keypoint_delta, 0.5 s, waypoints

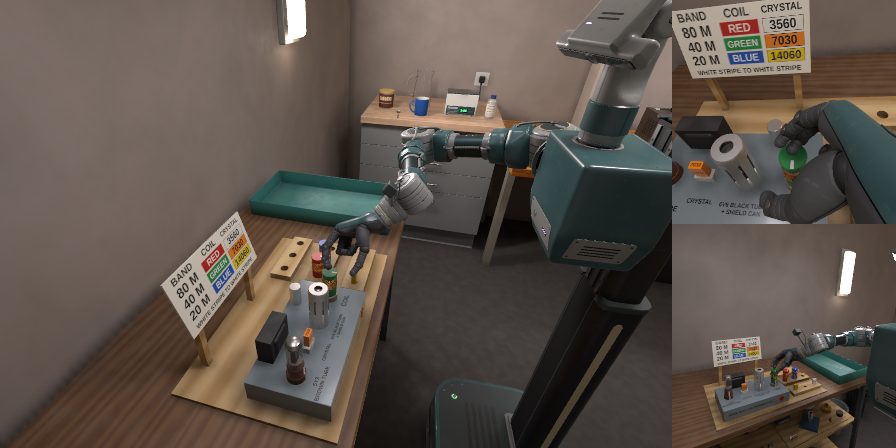R 12 500 609, -29 73 -62, -89 4 46, 46, tips 15 16 124, 23 77 126, 6 78 126, -10 40 66, -22 39 60. Base. Camera 668, 0 54 84, 100 0 0

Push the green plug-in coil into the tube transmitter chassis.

R503524500502500497495500503t500500500i501500500m500500500r500500500l500500500 B500500500
